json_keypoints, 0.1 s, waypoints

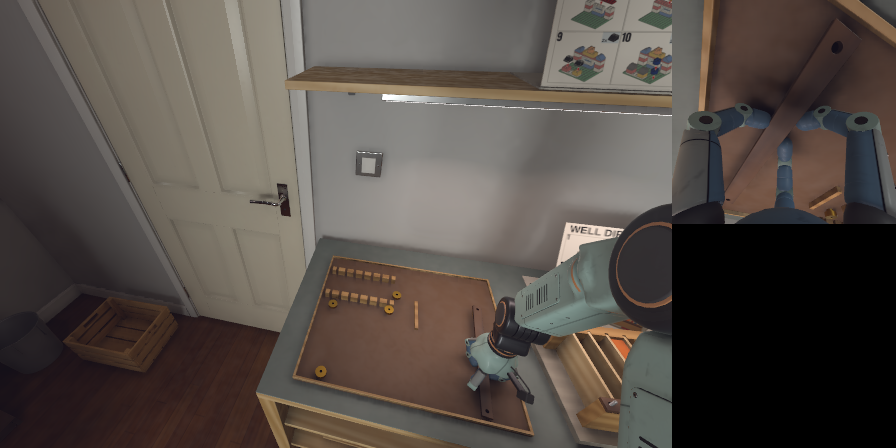R 438 -51 868, 6 0 -100, 8 100 0, 30, tips 0 -25 133, 19 12 132, -18 12 132. Base. Camera 55 229 1573, 78 18 -60, 22 -98 0
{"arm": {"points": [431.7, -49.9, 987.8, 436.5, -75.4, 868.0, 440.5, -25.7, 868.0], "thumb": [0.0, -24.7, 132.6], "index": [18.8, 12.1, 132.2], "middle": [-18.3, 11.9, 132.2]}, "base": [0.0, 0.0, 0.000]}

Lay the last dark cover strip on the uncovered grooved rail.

{"arm": {"points": [431.3, -49.7, 994.2, 437.3, -65.7, 874.4, 439.9, -35.4, 874.4], "thumb": [0.0, -15.9, 127.9], "index": [13.8, 6.9, 127.3], "middle": [-13.3, 7.0, 127.3]}, "base": [-0.1, -0.1, 0.000]}
